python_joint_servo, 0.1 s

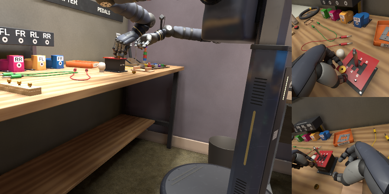R joints 64 33 -72 89 98 -35 32, 562 40 894, -33 75 -58, 91 41 1, 17, tips 15 24 125, 15 69 126, 6 43 74, -10 41 66, -21 39 59. L joints 82 36 -98 112 50 -111 165, 522 206 839, 34 -3 -94, -10 -99 0, 12, tips 15 -27 124, 15 -66 125, 6 -44 74, -10 -40 66, -21 -39 60. Torso joints 610. Base. Camera -369 846 882, 71 -67 -22, -67 -74 7
right.servo_j([1.110, 0.578, -1.255, 1.560, 1.719, -0.606, 0.561])
right.gripper.move(0.017)
right.move_thumb(0.015, 0.024, 0.125)
right.move_index(0.015, 0.069, 0.126)
right.move_middle(0.006, 0.043, 0.074)
right.move_ring(-0.010, 0.041, 0.066)
right.move_little(-0.021, 0.039, 0.059)
left.servo_j([1.434, 0.631, -1.711, 1.960, 0.877, -1.942, 2.883])
left.gripper.move(0.012)
left.move_thumb(0.015, -0.027, 0.124)
left.move_index(0.015, -0.066, 0.125)
left.move_middle(0.006, -0.044, 0.074)
left.move_ring(-0.010, -0.040, 0.066)
left.move_little(-0.021, -0.039, 0.060)
torso.move(0.610)
base.move(0.000, 0.000, 0.000)

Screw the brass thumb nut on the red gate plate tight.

right.gripper.move(0.018)
right.move_middle(0.006, 0.044, 0.074)
right.move_ring(-0.010, 0.041, 0.065)
left.gripper.move(0.006)
left.move_thumb(0.015, -0.031, 0.124)
left.move_index(0.015, -0.061, 0.125)
left.move_ring(-0.010, -0.040, 0.065)
